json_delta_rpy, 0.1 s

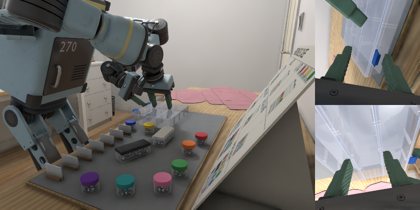R 490 -54 61, 7 49 -87, -99 15 0, 50. L 416 5 60, 86 -14 -49, -48 7 -87, 50. Base. Camera 698 -790 265, -28 92 -26, 96 29 0

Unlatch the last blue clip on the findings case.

{"right": {"position": {"x": 2.4, "y": -14.2, "z": 7.0}, "rotation": {"roll": 2.9, "pitch": -1.2, "yaw": 0.6}}, "left": {"position": {"x": 4.3, "y": -0.7, "z": -0.5}}}
